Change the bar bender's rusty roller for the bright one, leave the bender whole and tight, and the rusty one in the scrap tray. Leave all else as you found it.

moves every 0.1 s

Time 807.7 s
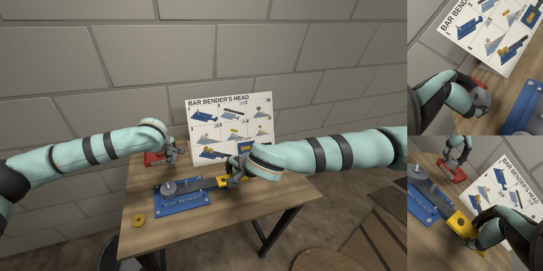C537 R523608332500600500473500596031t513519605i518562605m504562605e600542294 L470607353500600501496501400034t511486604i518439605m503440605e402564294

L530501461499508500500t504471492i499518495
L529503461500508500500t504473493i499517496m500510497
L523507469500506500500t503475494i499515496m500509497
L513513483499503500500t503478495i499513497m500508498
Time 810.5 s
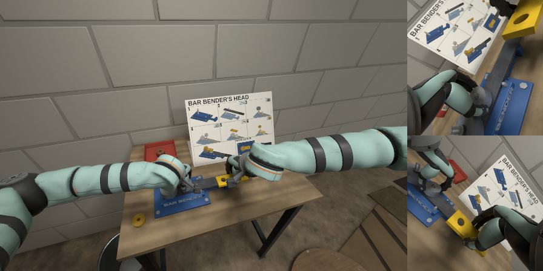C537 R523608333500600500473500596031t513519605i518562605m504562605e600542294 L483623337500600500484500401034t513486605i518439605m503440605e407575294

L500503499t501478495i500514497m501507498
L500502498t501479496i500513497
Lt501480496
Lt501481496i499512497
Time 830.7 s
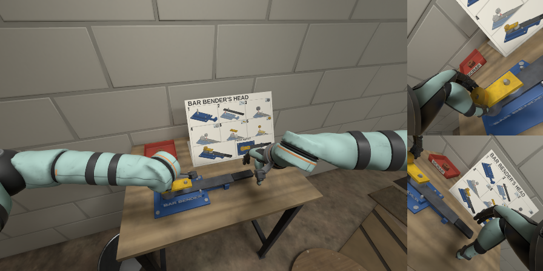C537 R538601333499600500473500596071t513498605i518581606m504581605e611538283 L468616332500600500535500406038t513486605i517435606m503437606e404560296

L498498498500542500500t501479495i500515497m501508498
L498499498500551500500t503466488i500524493m501513495
L499499499500554500500t502465486i499525492m501514495
L500499499500555499500t502468489i499524493m500514496
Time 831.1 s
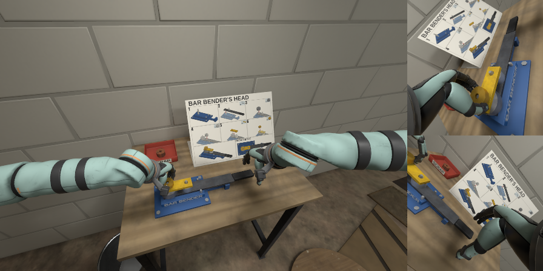C537 R538601334500600500473500596071t513498605i518581606m504581605e612538283 L468616332499600499460499408033t514483604i518437605m503438605e391564286

L500499498500554499500t501472491i499521495m500513497
L499499499500552499500t501476493i499518496m501510498
L499499500500552499500t500484496i499513497m501508498
L499499500500554499500t500489498i499510499m501506499
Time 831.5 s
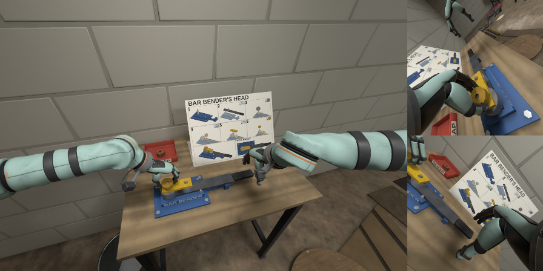C537 R538601334500600500473500596071t513498605i518581606m504581605e612538283 L468616333499600500406499466034t514484604i518437605m503438606e387562283

L500499499499555499500t499492499i500508499m501505499
L500498499499554499500t498494499i500506499m501504499
L500498499500550500500t499497500i500502500m500502500
L500498499500542500500t500499500i500499500m499500500
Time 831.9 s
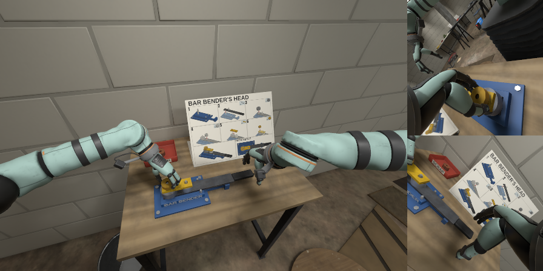C537 R538601334500600500473500596071t513498605i518581606m504581605e612538283 L468616332500600501409500542036t514486605i518436606m503437606e397567290

L500498499499514500500t501500500m500499500
L500499499499480501500t500501500i500499500m500498500
L499499498500459501500t500502500i500498500m500497500
L499498498501450500500t500504500i500496500m500495500e472488480
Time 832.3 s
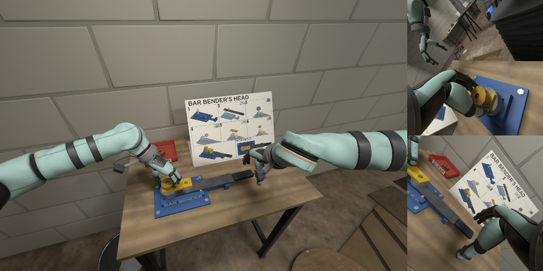C537 R538601333500600500473500596071t513498605i518581606m504581605e612538283 L468616332499600500400499509040t514487605i518434606m503435606e394567288

L500498499501446500500t500505499i500494499m500495499
L500499499500445500500t499503499i500496499
L501498498500446499500t499501500i500499500
L501498498501448499500i500501500
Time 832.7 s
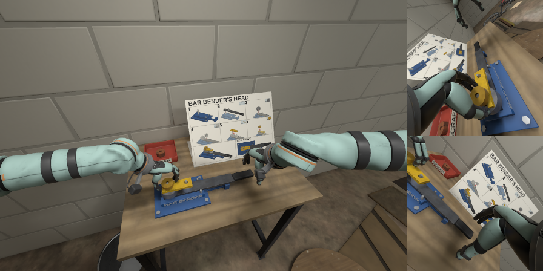C537 R538601334500600500473500596071t513498605i518581606m504581605e612538283 L468616332499600499425498434048t513491604i518430605m503430605e387559283

L501498499501447499500
L501498499501445499500t500498500m500501500
L501498500502445500500t500495500i500505500m500505500
L501497500502445501500
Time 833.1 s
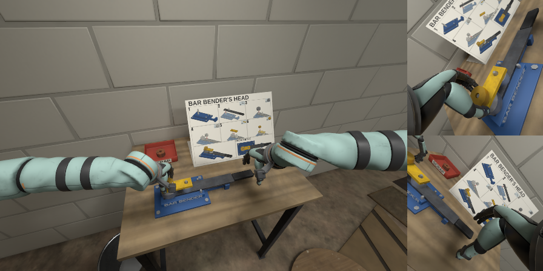C537 R538601334500600500473500596071t513498605i518581606m504581605e612538283 L468616332501600499498499400043t513488605i518433605m503433605e393560289

L501498499501449501500t500495500i500505500m500505500
L501498499501456501500t500496500i500505500m500505500
L501497499501483501500t500499500i500501500m501502500
L500498499500517501500t501483496i499511498m501505498
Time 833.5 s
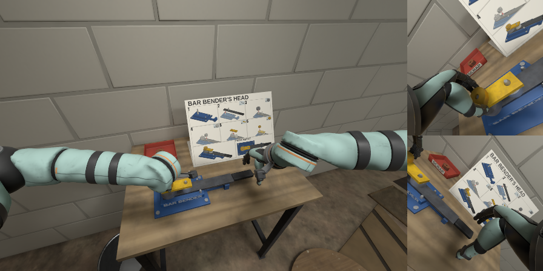C537 R538601333499600500473500596071t513498605i518581606m504581605e611538282 L468616332501600500538499407037t513486605i518436605m503436605e405558296

L499499498500539501500t503468489i499520494m501511496
L498498498500550500500t504462484i499525492m500514495
L498498499500554500500t502465486i499523493m500513496
L499499499501555500500t501467487m501514496e472496477
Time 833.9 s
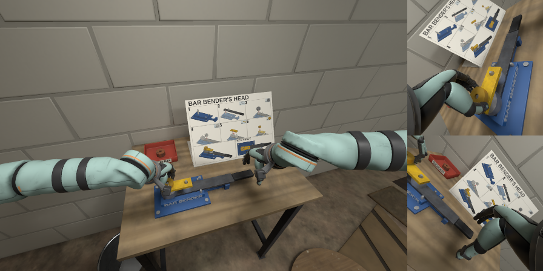C537 R538601334500600500473500596071t513498605i518581606m504581605e612538283 L468616332499600499464499407032t515482604i518437605m503437605e392562287

L499499499500554500500t500471490i499520494m501511497
L498499500499553499500t499477493i499516496m501509498
L499499500500553499500t499485497i499511498m500507499
L499498501500553499500t498490498i499508499m500505499
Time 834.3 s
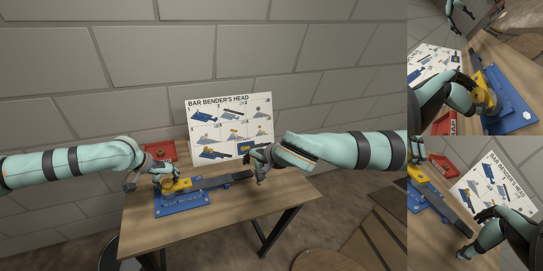C537 R538601334500600500473500596071t513498605i518581606m504581605e612538283 L468616332498600500407499462034t514483604i518437605m503436605e387559283

L499498501499554499500t498492498i500506499m500504499
L500498500499555499500t498494499i500505500
L501498500500551499500t499497500i500503500m500502500
L501498500500545499500t500499500i499500500m500501500
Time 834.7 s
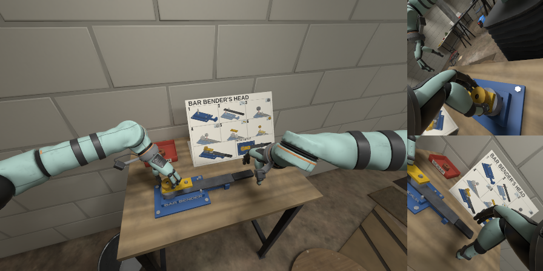C537 R538601334500600500473500596071t513498605i518581606m504581605e612538283 L468616332500600501408500539036t515485605i518436605m503436605e396566290

L501498500500521500500t499500500i500499500m500499500
L501498499500486501500t499501500i500498500m500498500
L500498498499462501500t499501500i500498500m500497500
L499498498500451500500t500502500i500497500m500496500
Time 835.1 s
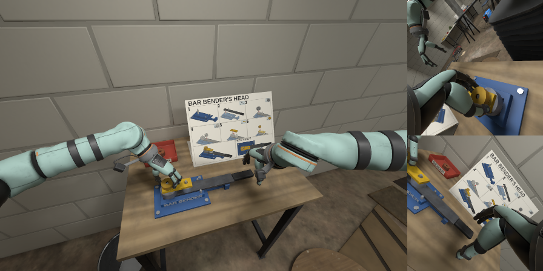C537 R538601333500600500473500596071t513498605i518581606m504581605e612538283 L468616332499600500401499513040t514487605i518434605m503434605e395565289

L499499499501447500500t499506500i500495500m500495500
L500499499500447500500t499505500i500497500m500497500
L501498498500448499500t499503500i500499500
L501498498501450499500t499500500m501500500
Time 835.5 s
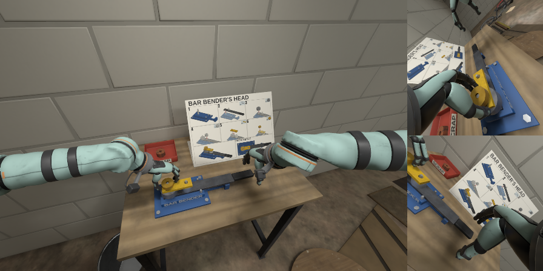C537 R538601334500600500473500596071t513498605i518581606m504581605e612538283 L468616332499600499421499438048t513492605i518431605m503431605e387558283

L501499498501450499500
L501498500501447500500
L500497501501445500500t500496500i500504500m500504500
L500497500501445500500t500495500i500505500m500505500e533499526
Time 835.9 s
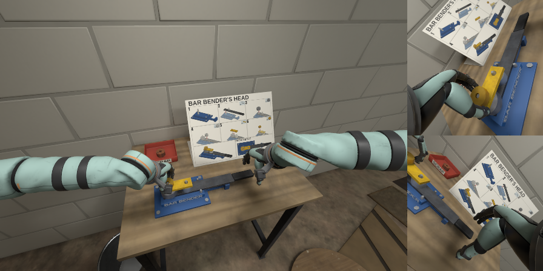C537 R538601334500600500473500596071t513498605i518581606m504581605e612538283 L468616332501600499490499401044t513489605i518433606m504432605e392559288

L501498499501448501500t500495500i500505500m500505500
L501498500501453502500t500496500i500505500m500505500
L500498500501464502500t500496500i499500500m499500500
L499498499501481502500t500493499i499505499m500502499
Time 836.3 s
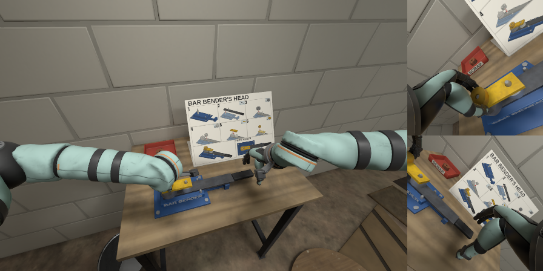C537 R538601333500600500473500596071t513498605i518581606m504581605e611538283 L468616332501600500549500413038t512486605i518435606m503436605e406556297

Lt502476494i499515497m500507498
L499498499t504463486i499524492m501513496
Lt504466487i499523493m500511497
L499498499500506500500t504474492i499517495m500508498
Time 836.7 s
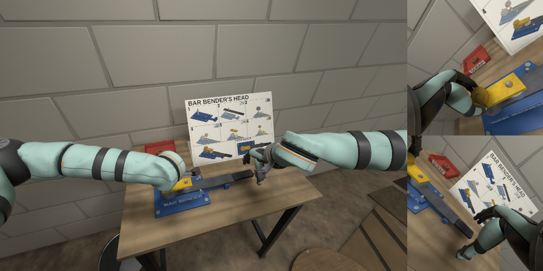C537 R538601334500600500473500596071t513498605i518581606m504581605e612538283 L468616332500600500549500413034t512484604i517437605m503438605e408555298

L500498499500522500500t504477493i500515496m500506498
L500498499500537500500t503480495i500514497m501505499
L499498499500547500500t502484496i500511498m501504499
L500498499500553500500t501487497i500509498m501503499e464504474
